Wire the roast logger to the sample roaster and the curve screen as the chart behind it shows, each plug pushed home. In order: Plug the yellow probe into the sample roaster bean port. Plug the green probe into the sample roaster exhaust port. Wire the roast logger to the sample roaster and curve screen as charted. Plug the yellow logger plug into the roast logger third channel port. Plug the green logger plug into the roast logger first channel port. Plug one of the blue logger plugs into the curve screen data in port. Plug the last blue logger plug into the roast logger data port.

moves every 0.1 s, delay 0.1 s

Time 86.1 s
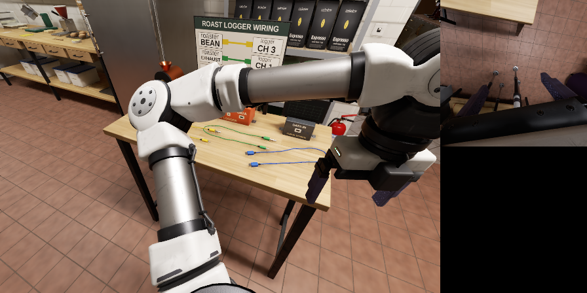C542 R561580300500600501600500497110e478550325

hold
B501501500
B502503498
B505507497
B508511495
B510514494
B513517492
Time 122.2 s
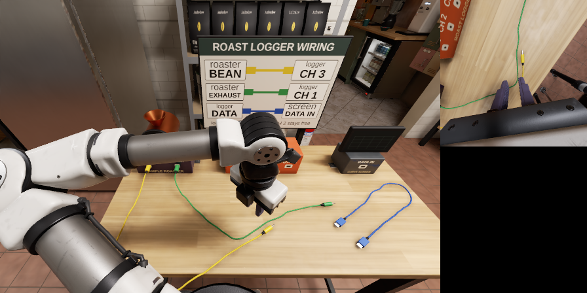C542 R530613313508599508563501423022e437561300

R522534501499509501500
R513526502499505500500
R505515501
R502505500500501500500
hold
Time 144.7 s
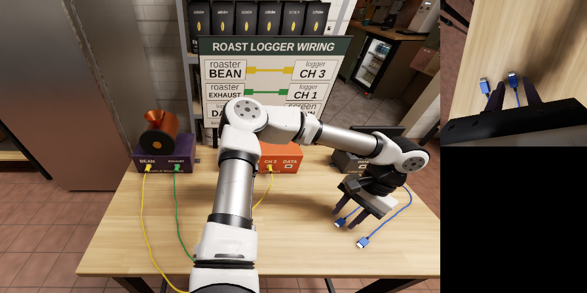C542 R592635319478597487449499586038e516563333

R500504500
hold
hold
R500502501500500500462
hold
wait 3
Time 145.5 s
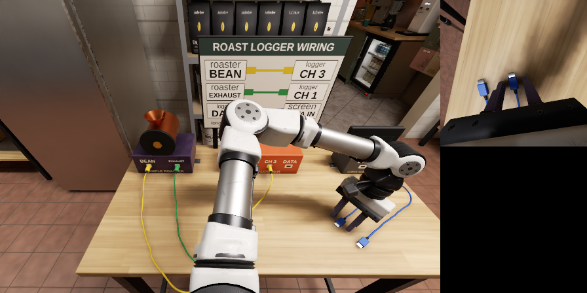C542 R592637319478597488449499586032e516563333

hold
hold
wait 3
R499493498500501500500
R499485498500503500500
R504480502500511500500
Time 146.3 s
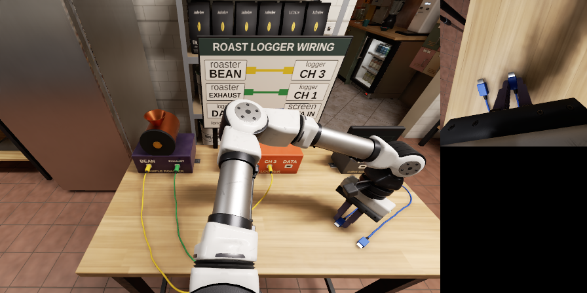C542 R592635319478597488449499586016e515562333

R509482507500520500500
R516485512500528500500
R520488515500532500500
R523490516500533501500
R523492517501533500500
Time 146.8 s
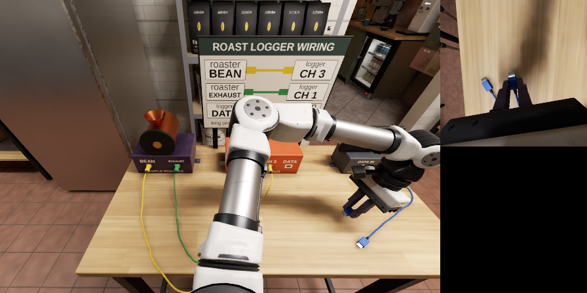C542 R598627324475597498489499599016e525561331

R524495517501534500500
R524496518501534500500
R525498518500534500500
R525499519500534500500
R524500519500534500500
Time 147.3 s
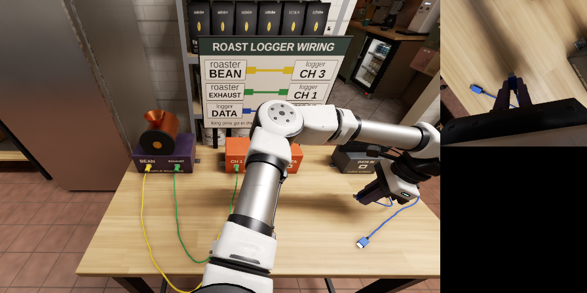C542 R611625333477596513546499589016e535562329

R523500520501534500500
R523501521501534499500
R523502521500534500500
R522503522500534500500
R520503523500533500500
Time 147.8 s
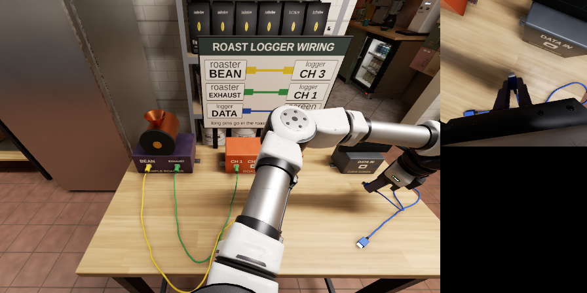C542 R622625343487596524588500548016e539565327

R517504523500532500500
R514504522500529500500
R509503521501521499500
R505501519501512499500
R502500511
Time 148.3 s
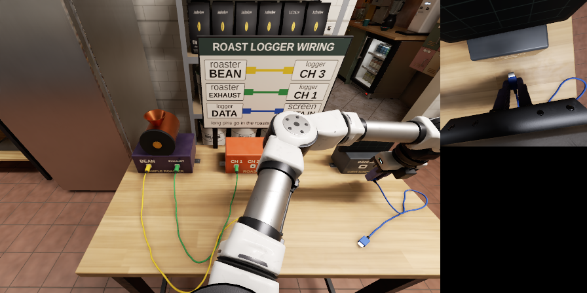C542 R629627354499596528600500503016e539568328

hold
hold
hold
hold
hold
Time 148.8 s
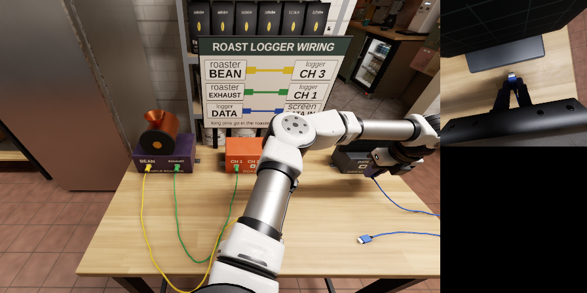C542 R630627356500596528600500500016e539568328

R499501503
R499502505499501500500
R499502507
R500501506
R500500506
